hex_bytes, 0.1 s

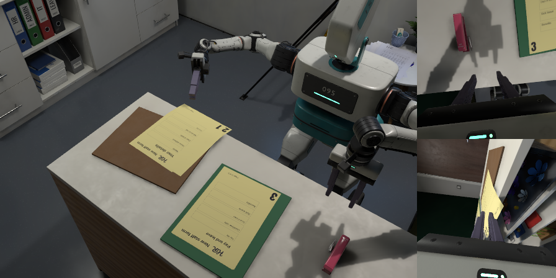R -77 987 1167, -15 18 -97, 3 98 18, 12. L 372 948 654, -5 100 -6, -81 -1 59, 60. Base. Camera 1026, -1 73 69, 100 1 0

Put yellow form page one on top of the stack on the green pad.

8AB8B77AD8F37F47EAC4C800800800800800800881800800800
